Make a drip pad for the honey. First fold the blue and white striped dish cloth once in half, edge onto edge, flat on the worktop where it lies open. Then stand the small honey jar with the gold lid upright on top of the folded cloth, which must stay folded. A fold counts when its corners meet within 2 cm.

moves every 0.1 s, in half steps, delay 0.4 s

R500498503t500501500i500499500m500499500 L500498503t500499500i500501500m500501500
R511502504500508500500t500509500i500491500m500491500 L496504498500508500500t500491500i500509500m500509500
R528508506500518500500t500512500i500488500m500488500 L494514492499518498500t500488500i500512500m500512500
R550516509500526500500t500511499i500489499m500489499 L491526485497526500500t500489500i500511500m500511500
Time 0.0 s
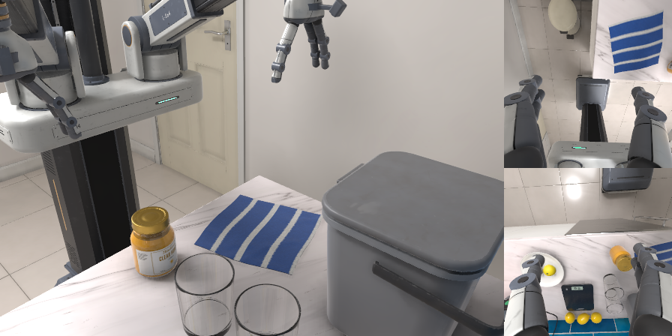C528 R415558375500600501567499574126t500425646i512574647m488574647e406506397 L518551452500600501434501425126t500575645i512426647m488426647e503498469

R565522513500530500500t500508499i500490499m500490499 L488536481497530500500t500492500i500511500m500511500
R574526514502530499500t500506500i500489500m500489500 L488542479498530501500t500494500i500511500m500511500
R574526514502528499500t500506500i500488500m500488500 L487542477500530500500t500494500i500511500m500511500
R575524512502528499500t500506500i500488500m500488500 L486540475499530498500t500494500i500511500m500511500
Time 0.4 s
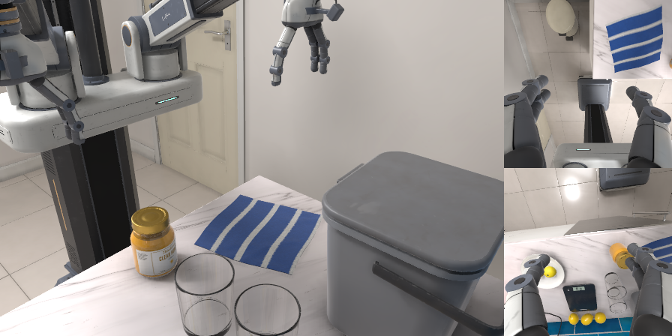C528 R419560376500600501573499568111t500435646i512563647m488563647e408506398 L518553450500600501428501431112t500565646i512436647m488436647e503500468

R575526512500530500500t500507500i500488500m500488500 L484542477497528500500t500493500i500511500m500511500
R574526514500530500500t500508500i500488500m500488500 L487542477497528500500t500492500i500511500m500511500
R574526514502528499500t500509500i500488500m500488500 L487542477497530500500t500492500i500511500m500511500
R575524512502528499500t500509500i500488500m500488500 L487540477497530500500t500491500i500512500m500512500
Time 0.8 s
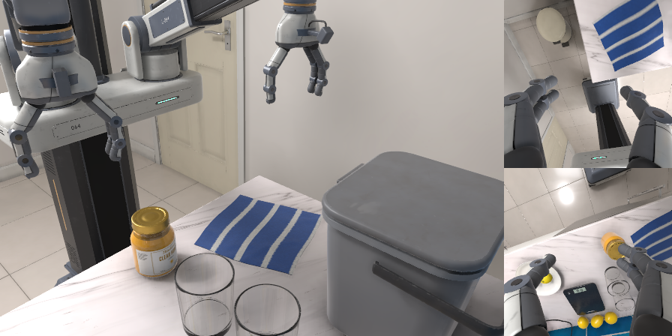C528 R434566378500600502586499552089t500444646i512550647m488550647e420511399 L515562445500600500414500449090t500557646i512449647m488449647e501507465

R574524514502530499500t500509500i500488500m500488500 L488542479499528498500t500491500i500512500m500512500
R575526515500530500500t500509500i500494500m500494500 L488542479499528498500t500491500i500512500m500512500
R574526514500528500500t500512500i500495500m500495500 L488542479497530500500t500489500i500506500m500506500
R573530512502528499500t500512500i500496500m500496500 L491542479497530500500t500488500i500504500m500504500
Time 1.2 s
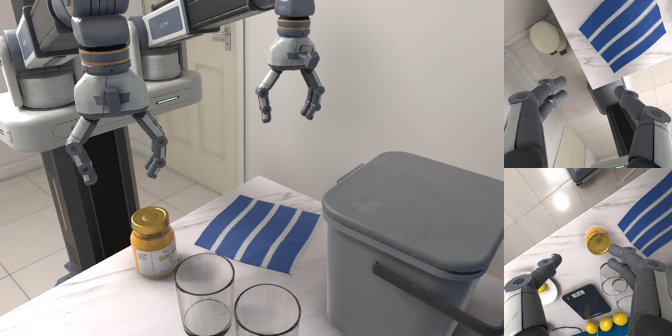C528 R448571380500600502594499535068t500452646i512537647m488537647e434516399 L513570440500600499406499465071t500549646i512461647m488461647e498515461

R571534510500528497500i500499500m500499500 L494544479497528500500t500488500
R569538510502530499500t500506499i500493499m500493499 L494544479499528498500t500496499i500505499m500505499
R566542510500530500500t500504500i500499500m500499500 L495544481499528498500t500490496i500510497m500510497
R560548509500528500500t500507498i500495499m500495499 L495544481497530500500t500497500i500500499m500500499
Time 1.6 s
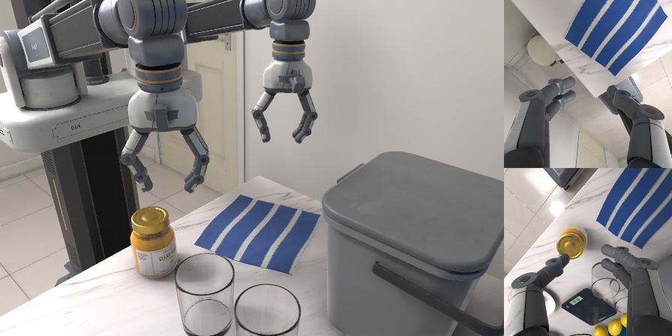C528 R466578383500600503599500511044t500466646i512527647m488527647e448520400 L510581435499600497401499489044t500535646i512474647m488474647e497523457

R556556507502528499500t500514496i500491497m500491497 L497544482497530500500i500497501m500497501
R546554504502528499500t500500501i500502500m500502500 L499540486497530500500
R534548501502530499500t500496502 L500534487498528501500t500501500
R522538503500530500500i500506502m500506502 L503526490499528498500
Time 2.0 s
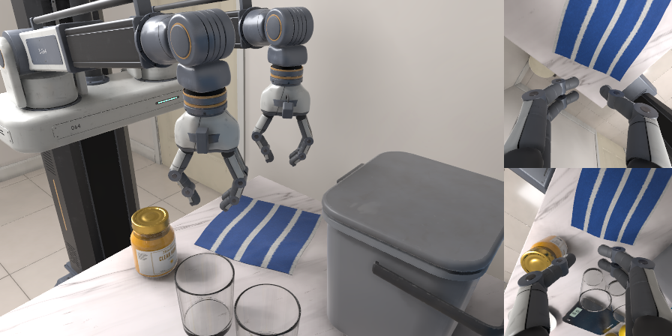C528 R480587385501600504599500490032t500474645i512522646m488522646e461527401 L510591430499600497400500509026t500524644i512481645m488481645e496531454

R514526502500528500500 L504518495499528498500
R506516501499520498500 L502508499499522498500
R501504502499510498500t500499500
R498498501 L498498501
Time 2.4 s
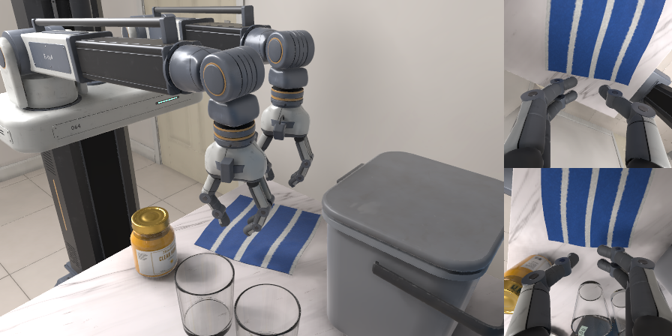C528 R489598385501600505595500469029t500477645i512522646m488522646e470537400 L510599427498600496405499530031t500525646i512477647m488477647e497539451

hold
hold
hold
hold
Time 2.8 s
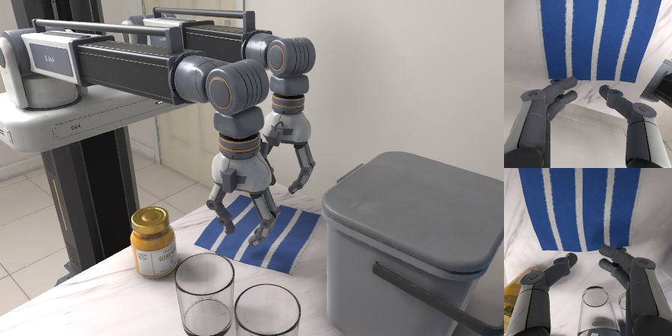C528 R491602385502600504591500458032t500475646i512524647m488524647e471541400 L510602426498600495409500542032t500525645i512476647m488476647e497541450

R497494502 L498494504
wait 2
R500496503
hold
R500502503 L497502500
R500528503 L494526492
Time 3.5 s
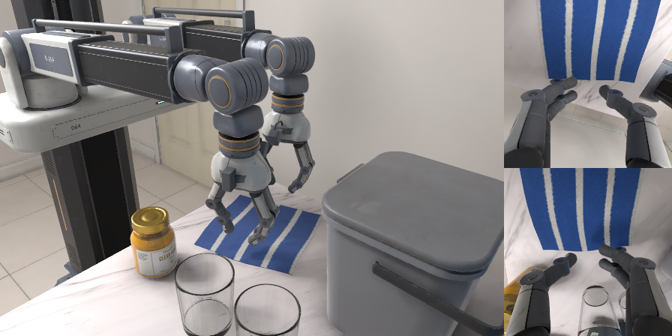C528 R491601385502600504591500458032t500475646i512524647m488524647e471541400 L510601427498600495409500542032t500525645i512476647m488476647e497541450

R501554504 L492548486
R501556504498500501500 L494552489503500500500
R500542503 L496538495
R500526503497500500500 L497524500
R500516503 L498514501
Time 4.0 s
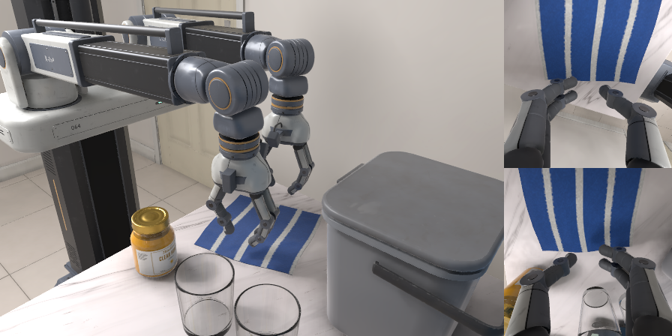C528 R491602385502600504591500458032t500475646i512524647m488524647e471543401 L510602426498600495409500542032t500525645i512476647m488476647e497543450

L498506501
L498506501
hold
hold
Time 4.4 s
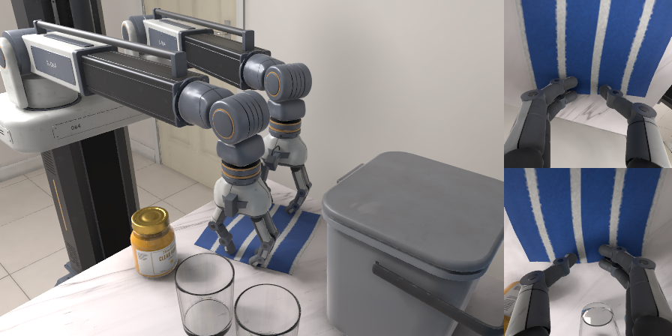C528 R491613386502600504591500458032t500475646i512524647m488524647e472551401 L509612424498600497409500542032t500525645i512476647m488476647e496550447

R498506501t500504500i500495500m500495500 L498504501t500496501i500505500m500504501
R498502501
Rt500504500i500495500 L498502501t500495500i500506500m500504500
Rt500504500i500495500m500496500 Lt500494500i500506500m500505500
Rt500504500i500495500m500496500 L498504501500500500500t500494500i500506500m500505500
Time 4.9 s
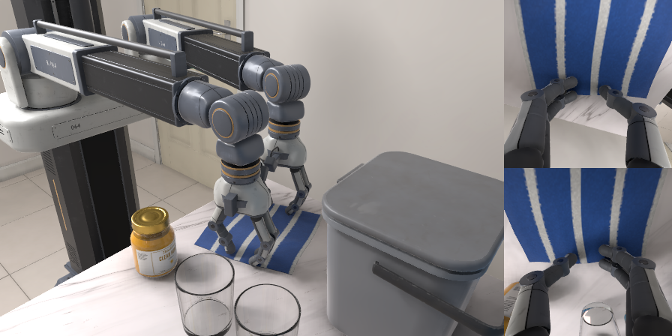C528 R491613386502600503591499458032t500475645i512524647m488524646e472551402 L509613424499600496409500542032t500525645i512477647m488476646e496551447

Rt500504501i500495500 Lt500495500i500506500
Rt500504501i500495500m500496501 Lt500495500i500506500m500504501
Rt500504501i500495500 Lt500495500i500506500m500504501
Rt500505500i500495500m500496500 Lt500495500i500506500m500504500
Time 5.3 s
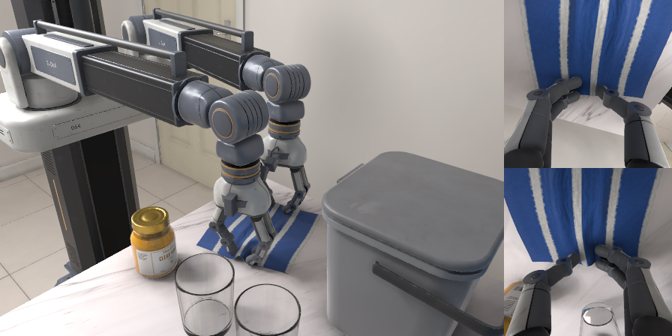C528 R491613386502600503591500458022t500480645i512518647m488519646e472551402 L509613424498600497409500542021t500520646i512483647m488481646e496551447

Rt500505500i500495500m500495500 Lt500495500i500506500m500505500
Rt500505500i500495500m500495500 Lt500495500i500506499m500505500
Rt500504500i500495500m500496500 Lt500495500i500506499
Rt500504500i500495500m500496500 Lt500495500i500506499m500504500
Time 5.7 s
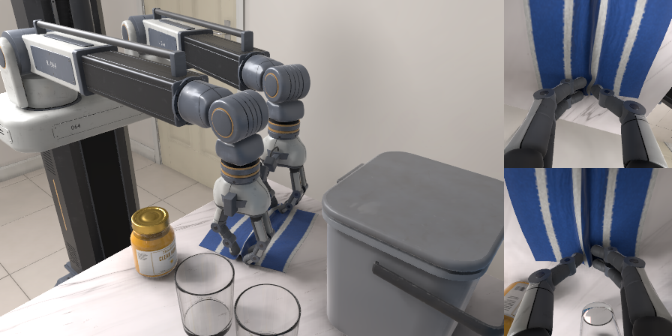C528 R491613386502600503591500458010t500485646i512512647m488514647e472551402 L509613424499600497409500542007t500512646i512491647m488487646e496551447

Rt500504501i500495500m500496501 Lt500500499m500505500
Rt500504500i500494499m500496500 Lt500500499i500505499
Rt500500499i500494499m500495500 Li500502499m500506500
Rt500500499i500497498m500494499 Lm500505500
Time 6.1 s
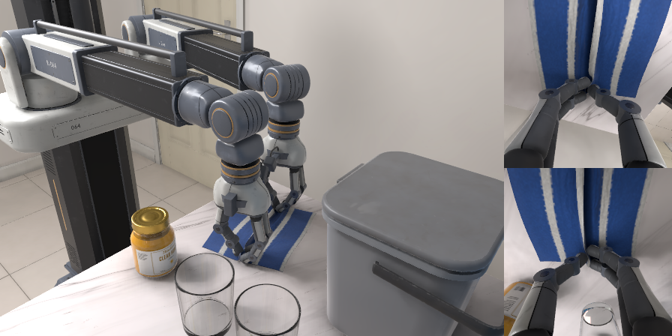C528 R491613386502600503591500458000t500491645i512506647m488508646e472551402 L509613424499600497409500542000t500508646i512495647m488491647e496551447

R500500500t500503499i500496498m500498499 L498500501t500499500m500503500
R500474500498500494500t500508498i500495498m500497498 L501474502498500494500t500496498i500505498m500502499
R504442499493500485500t500511496i500492497m500495497 L504444499493500485500t500492497i500508497m500504498
R512418496489500476500t500511495i500491496m500493497 L512418496489500476500t500490495i500509496m500506496
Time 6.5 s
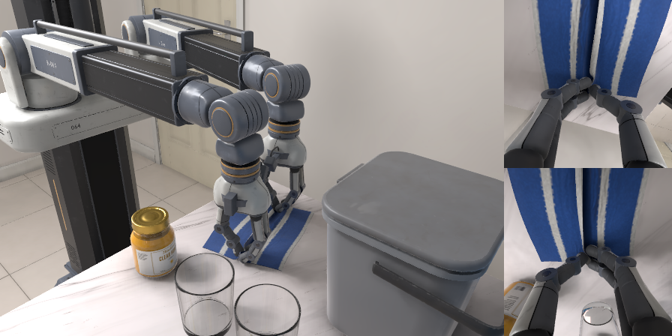C528 R491613386502600503591500458000t500492646i512505648m488506647e472551402 L509613424499600496409500542000t500510646i512497648m488494647e496551447

R524414492486500473500 L522414493486500473500t500491496m500506497
R536422485487500470500 L536422487487498470500
R542436483487500470500 L542436483487498470500
R536456485485500468500 L536456485485498468500
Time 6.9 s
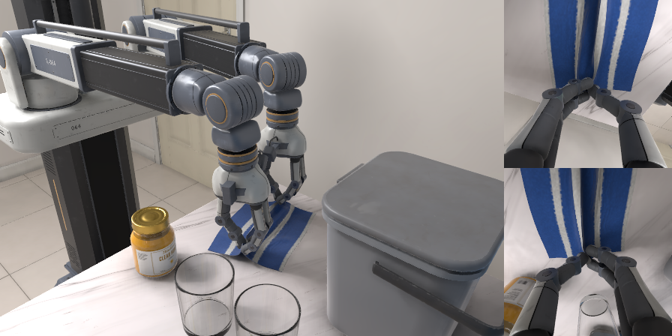C528 R492608385507600501591494458000t500492646i512505648m488505647e469546403 L510608424503600495409505542000t500509645i512500646m488496647e494546448

R523476490485500468500 L523476490485500468500
R500494500488502471500 L500496500486500473500
R479508512489502476500 L480508510489500476500
R458520520492500483500 L459518522492500483500
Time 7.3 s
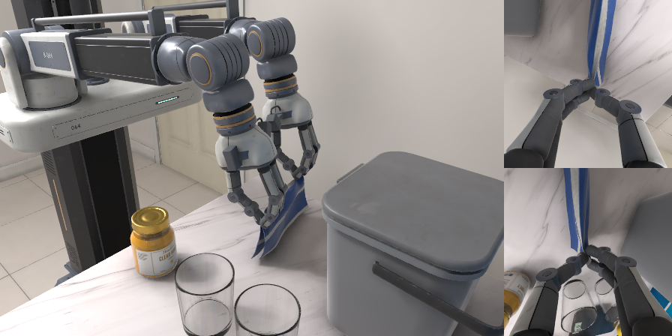C528 R500591382529595490586469460000t500492646i512505648m488505647e465535405 L518591420526595484413530539000t500507645i512502645m488496647e489535451

R442526527494500489500 L442526527494500489500
R439534529498500494500 L438534528498500494500
R439540529 L439540529
R444546526 L445546527
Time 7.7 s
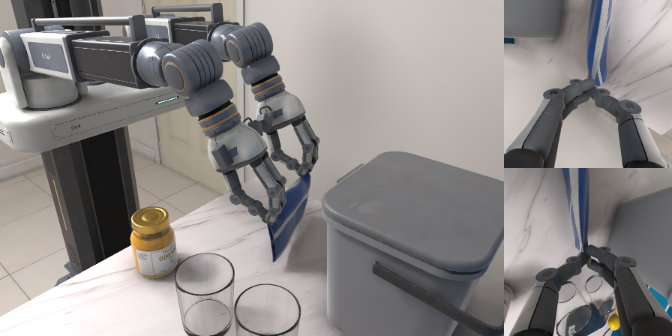C528 R500591382546587482578450463000t500492646i512505648m488505647e456538410 L518591420544587476421550536000t500507645i512502645m488496647e481538456

R448550525 L448550525
R459546519 L458546520
R467540516 L467540516
R479530512 L477530510
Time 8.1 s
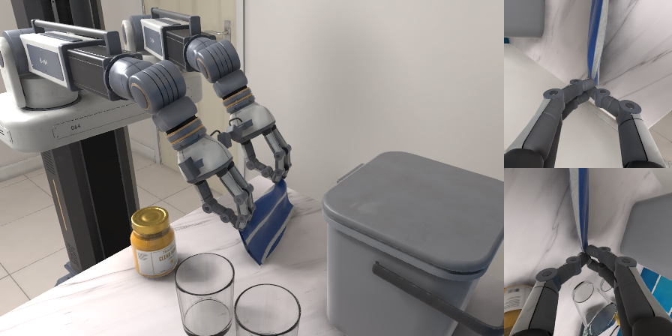C528 R488598387550585481576447463000t500492646i512505648m488505647e442546417 L505598426547585475423553535000t500507645i512502645m488496647e468546463

R486518508 L486520508
R494508505 L492510506
hold
R498498501
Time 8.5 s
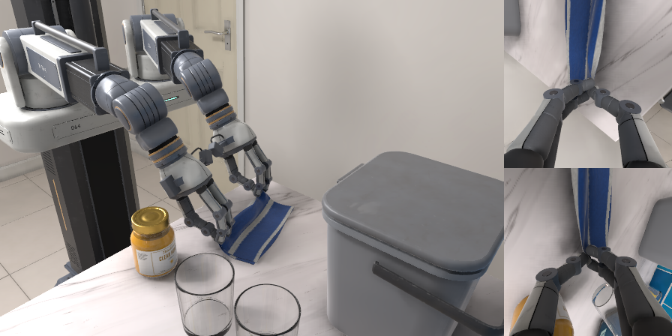C528 R480608391550585481576447463000t500492646i512505648m488505647e433554422 L497608429547585475423553535000t500507645i512502645m488496647e460554468

hold
Rt500509496i500491496m500494497 Lt500493497i500504498
Rt500496500i500505500m500507501 L498496501t500500499i500496500m500499499
Rt500473502i500531502m500531502 Lt500513501i500487501m500486500
Rt500459501i500545500m500547500 Lt500520501i500474502m500481500
Rt500459499m500539499 Lt500520501i500478501m500480500
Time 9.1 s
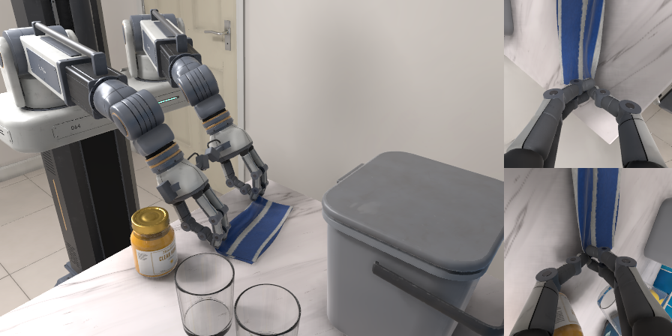C528 R478610392550585481576447463000t500492646i512505648m488505647e432556423 L496610430547585475423553535000t500507645i512502645m488496647e459556469

Rt500463498i500526497m500524498 Li500482500
R495506504t500464497m500511498 Lm500493500
Rt500463496 L498500501
Rt500462494i500502499 Lt500504500
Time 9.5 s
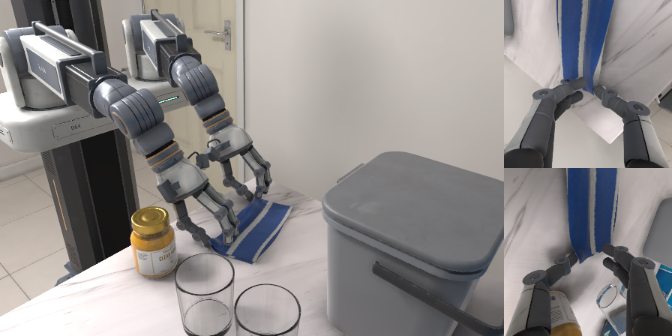C528 R479609391550584480576447463048t500473646i512537650m488539649e432556423 L496610430547585475423553535021t500521646i512485647m488482646e458556469

Rt500461494 Lt500505501
Rt500460493 Lt500506501
Rt500459492
Rt500459492 Lt500507502
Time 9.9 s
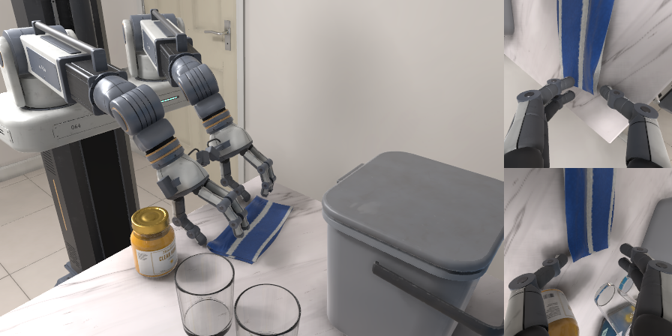C528 R479608391550584480576446464076t500461645i512554647m488554647e432555423 L496610430547585475423553535036t500526645i512473646m488473646e458556469

Rt500459492
Lt500507502
R488520507t500460491 L494500502t500508502
R482520509 L488498504
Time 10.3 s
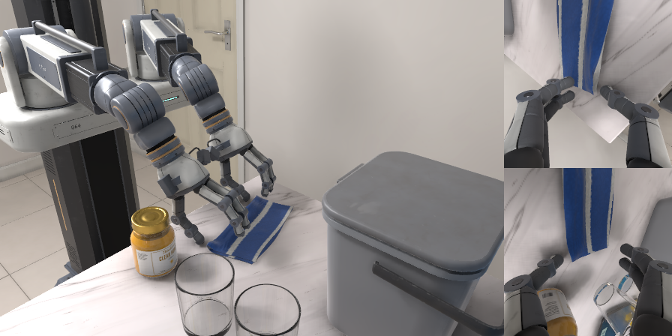C528 R479607391550585480576447464083t500455644i512555646m488555647e432554423 L496610430547585475423553535037t500527644i512472646m488473646e458556469

R474518512t500460490 L481496508t500508502
R470514513501500502500 L476492511501500502500t500508501
R465500517505500509500 L473478514504500512500t500507501
R467482516509498518500 L474462515508500519500
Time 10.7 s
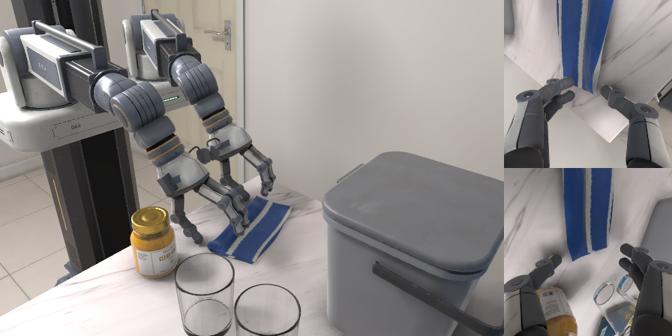C528 R479607391549585480577447464086t500452644i512555646m488555647e432554423 L496609430547585475423553535038t500527645i512472646m488473646e458556469

R479464512506488518500t500474492 L488438520509500518500t500498499
R495446506501478514500t500506503 L505424532508500517500t500495499
R499440506498474514500t500524508 L520422545507500515500t500495499
R504440505498472514500t500526508 L529432554505500514500
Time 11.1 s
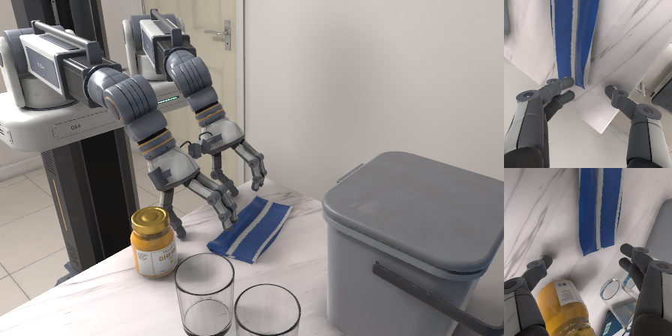C528 R474606394546587481579450463100t500438643i512555646m488555647e430552424 L491608433544587476421550536045t500534646i512472646m488473646e456554471

R502440503498472514500t500518504 L536446563507500512500t500498500
R501442502498472514500 L541460569507500512500
R499442498498472514500 L546468573507500512500
R494444495499472516500 L546474573507500512500
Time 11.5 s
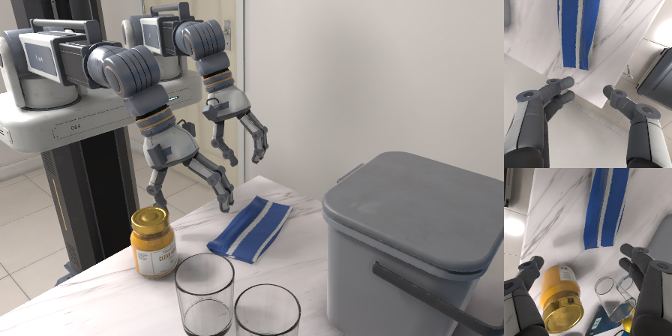C528 R471596396536593489589463475107t500431643i512555646m488555647e432542422 L492592440531593481415536538041t500531646i512472646m488473646e461540473

R483450485499472516500 L541478567507500512500
R473460478498474514500 L534482557507500512500
R464478470498474514500 L527486542507500512500
R460494468498472514500 L518490529504500512500
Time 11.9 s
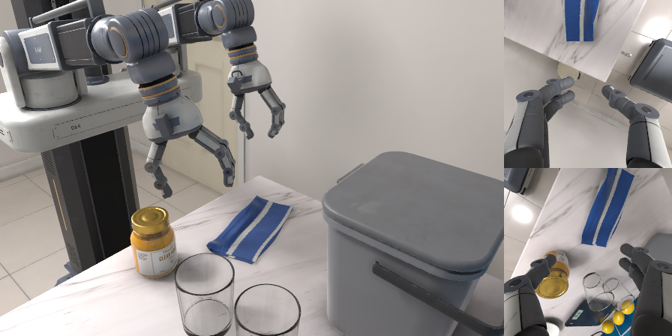C528 R472584395528596495596472495094t500444645i512555646m488555647e437531418 L501584454522596485412526540040t500529646i512472646m488473646e472531482

R459508466498472514500 L509494515503500508500
R460514468498472514500
R465516471498472517500
R472514476498472517500 L498498501
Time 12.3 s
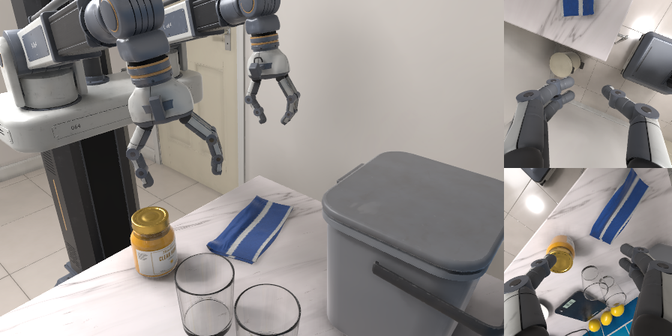C528 R466577390518598499597482514094t500444645i512555646m488555647e439523412 L507581465513599490410516541040t500529646i512472646m488473646e482527489

R479510483498474514500
R484508489497476512500
R491504495499484508500
hold
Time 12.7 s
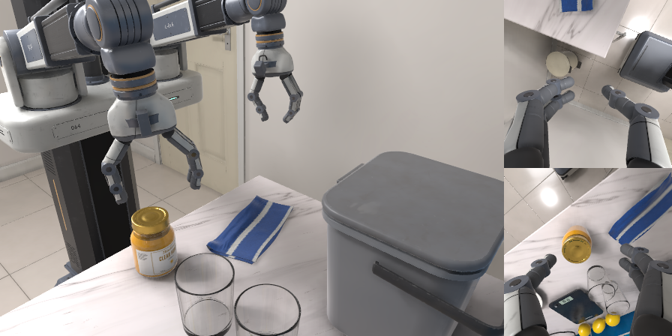C528 R458580384509600500594491532094t500444645i512555646m488555647e438524404 L508581466511599491410514541040t500529646i512472646m488473646e485526490

hold
hold
R500526503
R501556502
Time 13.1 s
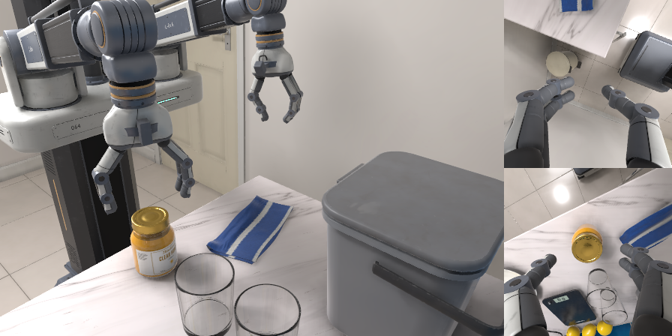C528 R455582381501600500588499547094t500444645i512555646m488555647e440525402 L508581466511599491410514541040t500529646i512472646m488473646e485526490

R500578500
R500580500
R498568501
R498546501
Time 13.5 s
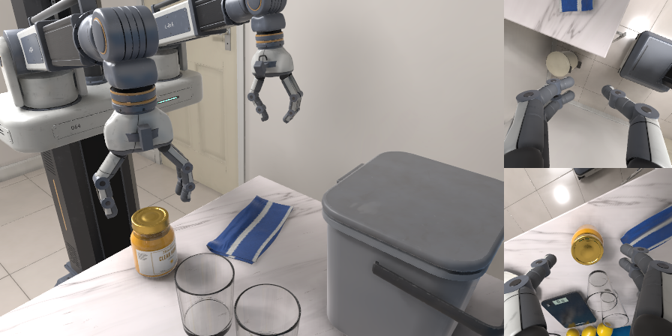C528 R455586381500600500588500547094t500444645i512555646m488555647e440527401 L508581466511599491410514541040t500529646i512472646m488473646e485526490

R498522501
hold
hold
hold
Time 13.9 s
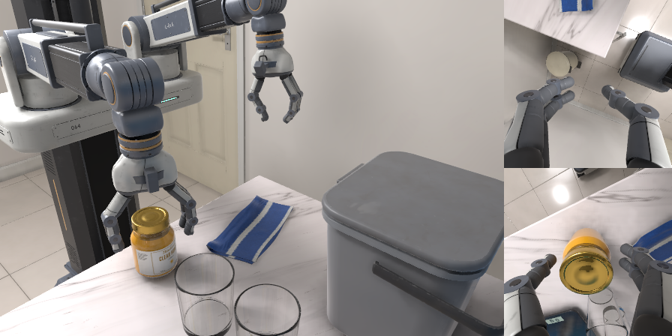C528 R455601381500600501588500547094t500444645i512555646m488555647e440540401 L508581466511599491410514541040t500529646i512472646m488473646e485526490

Rt500503500i500495500m500495500
hold
Rt500503500i500494500m500495500
Rt500503500i500494500m500495500
Rt500503500i500495500m500495500
Rt500503500i500495500m500495500
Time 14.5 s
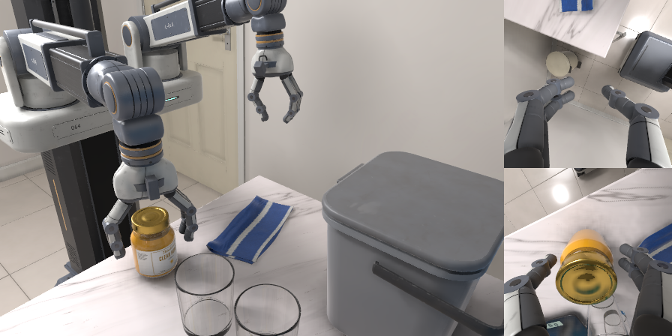C528 R455604381500600500588500547093t500444645i512554646m488554646e440543401 L508581466511599491410514541040t500529646i512472646m488473646e485526490

Rt500504500i500495500m500495500
Rt500504500i500495500m500495500
Rt500504500i500495500m500495500
Rt500504500i500495500m500495500
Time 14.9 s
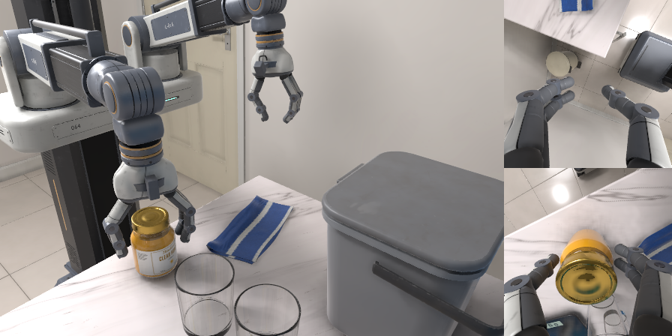C528 R455604381500600500588500547081t500449645i512546646m488547646e440543401 L508581466511599491410514541040t500529646i512472646m488473646e485526490

Rt500504500i500495500m500495500
Rt500505500i500495500m500495500
Rt500505500i500495500m500495500
Rt500500501i500501500m500495500
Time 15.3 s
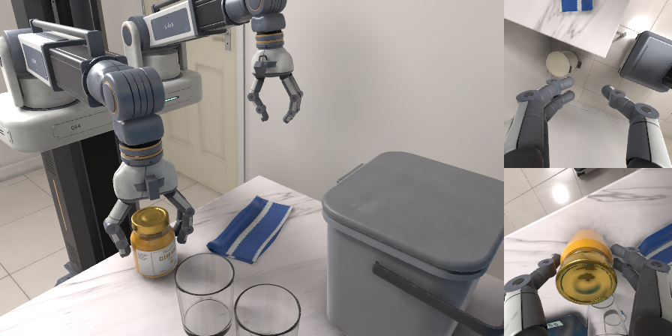C528 R455604381500600500588500547071t500453645i512540646m488541646e440543401 L508581466511599491410514541040t500529646i512472646m488473646e485526490

Rt500506500i500496500m500496500
Rt500517498i500489498m500490498
Rt500526495i500481497m500483497
Rt500527494i500480496m500480496
Rt500528494i500478496m500479496
R500498503
hold
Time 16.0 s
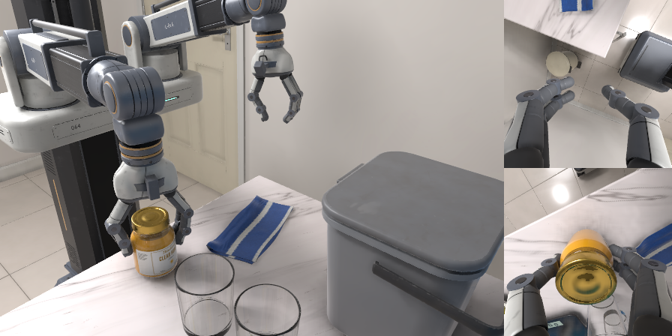C528 R455604381500600500588500547062t500458645i512536646m488536646e440543401 L508581466511599491410514541040t500529646i512472646m488473646e485526490

hold
R505480506
R511464511
R528450519
R542446531
R562458543
R575476551
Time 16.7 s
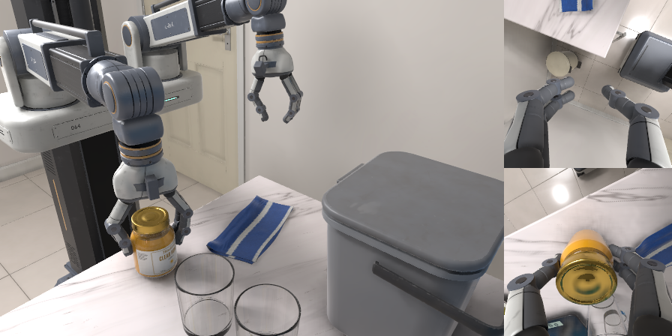C528 R455603381500600501588499547061t500458645i512536647m488536647e440543402 L508581466511599491410514541040t500529646i512472646m488473646e485526490

R583490555
R581492556
R581494556
R580496554
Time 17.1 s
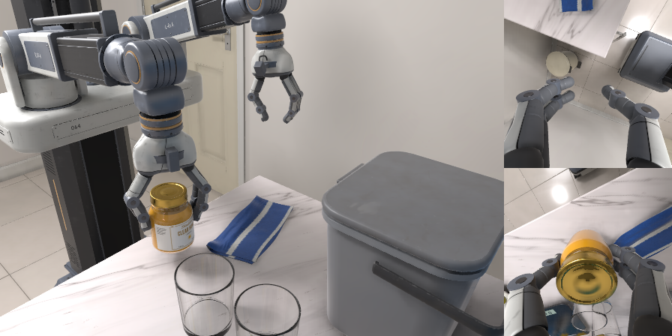C528 R464594387500600500588500547061t500458645i512536647m488536647e447535406 L508581466511599491410514541040t500529646i512472646m488473646e485526490

R571502549
R556508540
R539514528
R523516517
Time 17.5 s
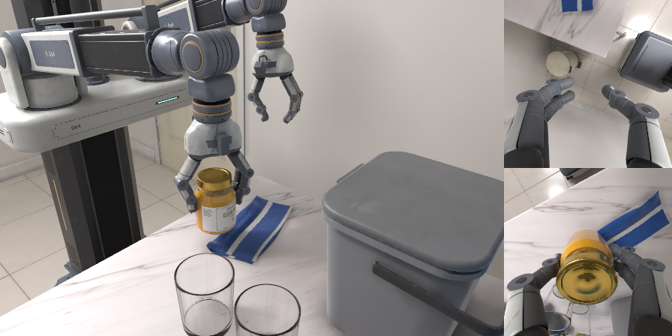C528 R481594398500600500588500547061t500458645i512536647m488536647e463535415 L508581466511599491410514541040t500529646i512472646m488473646e485526490

R509508508
hold
R498494501
hold
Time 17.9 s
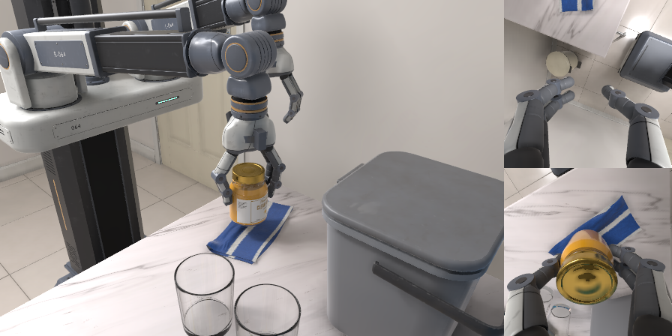C528 R494596406500600500588500547061t500458645i512536647m488536647e474537421 L508581466511599491410514541040t500529646i512472646m488473646e485526490

R498498501
R500510500
R503520498
R503520498
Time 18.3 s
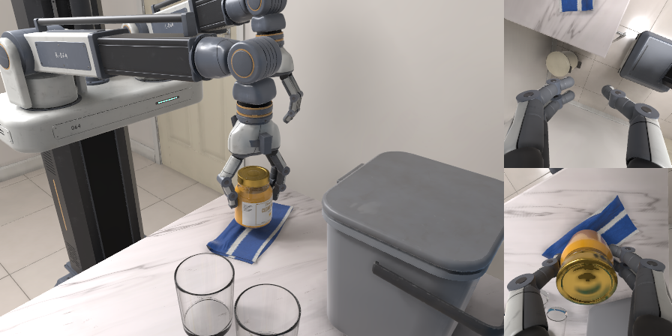C528 R496598407500600500588500547061t500458645i512536647m488536647e475538422 L508581466511599491410514541040t500529646i512472646m488473646e485526490

R501512502
R500504503
hold
hold
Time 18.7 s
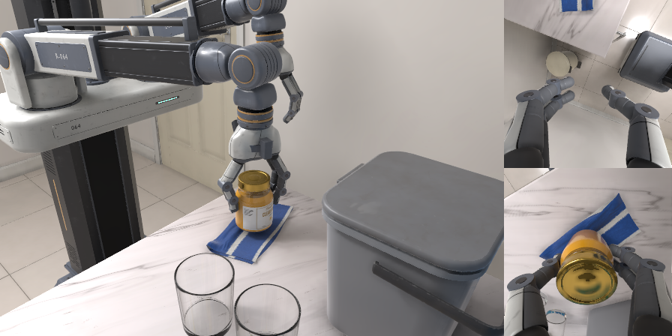C528 R496601407500600500588500547061t500458645i512536647m488536647e475541422 L508581466511599491410514541040t500529646i512472646m488473646e485526490

R498500501t500521497i500484497m500484497
Rt500507499i500494499m500495499
Rt500499500i500501500m500501500
Rt500498500i500502500m500502500
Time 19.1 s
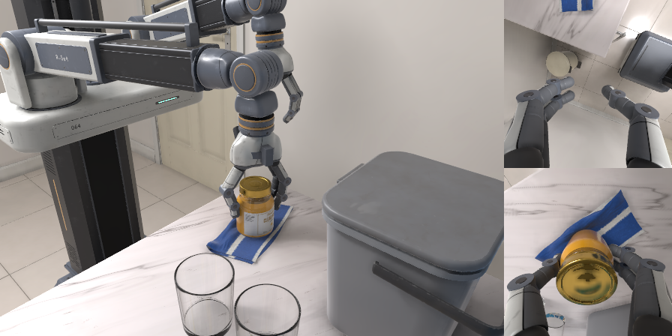C528 R496603407500600500588500547061t500458645i512536647m488536647e476543422 L508581466511599491410514541040t500529646i512472646m488473646e485526490

Rt500497500i500503500m500503500
Rt500497500i500504500m500504500
Rt500489500i500514500m500513500
Rt500484500i500519500m500519500
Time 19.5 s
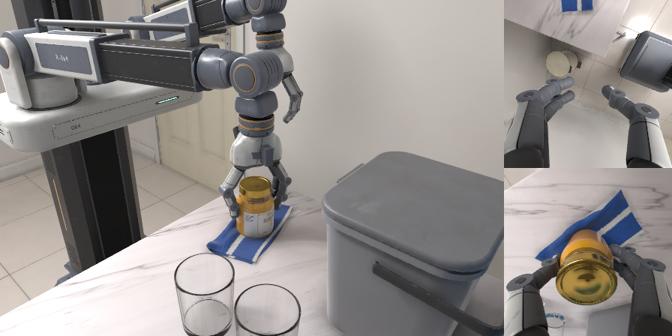C528 R496603407500600500588500547063t500457645i512537647m488537647e476543422 L508581466511599491410514541040t500529646i512472646m488473646e485526490

Rt500489500m500515500
hold
hold
hold
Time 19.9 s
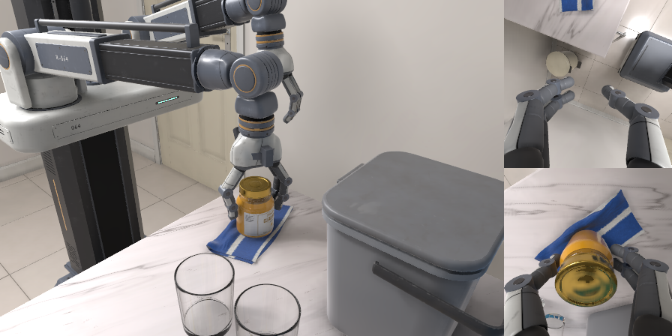C528 R496604407500600500588500547074t500451645i512543647m488543647e476543422 L508581466511599491410514541040t500529646i512472646m488473646e485526490

hold
hold
hold
hold
hold
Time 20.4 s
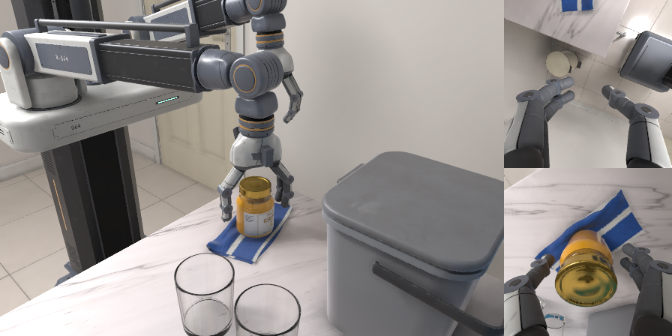C528 R496604407500600500588500547100t500441645i512558647m488557647e476543422 L508581466511599491410514541040t500529646i512472646m488473646e485526490

hold
R498492501
R498474501
R498454501
R497430502
R495416504
R492410506
R489412511
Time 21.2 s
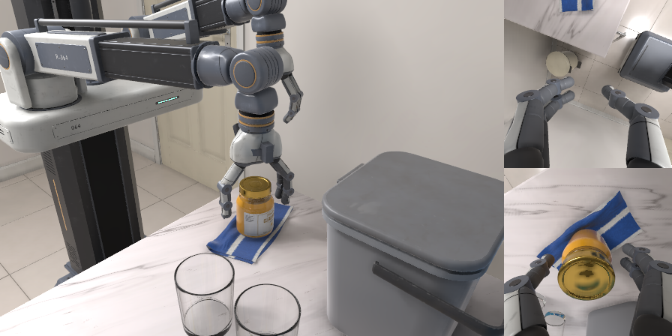C528 R496602407500600500588500547100t500441645i512558647m488557647e476541422 L508581466511599491410514541040t500529646i512472646m488473646e485526490

R473422524
R458436537
R457454539
R466468531
